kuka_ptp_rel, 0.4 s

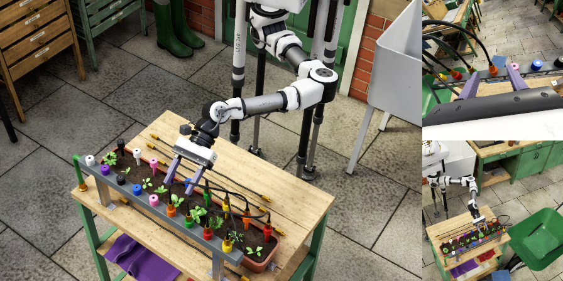R joints -52 95 83 94 125 51 -48, 963 25 1088, 86 -10 -51, -12 -99 0, 60. Torso joints 637. Base. Camera 1743 504 2199, -63 -30 -72, -43 90 -1

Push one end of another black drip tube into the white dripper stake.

PTP_REL {A1 0.01, A2 4.78, A3 -4.66, A4 -6.01, A5 -30.96, A6 10.61, A7 30.42}
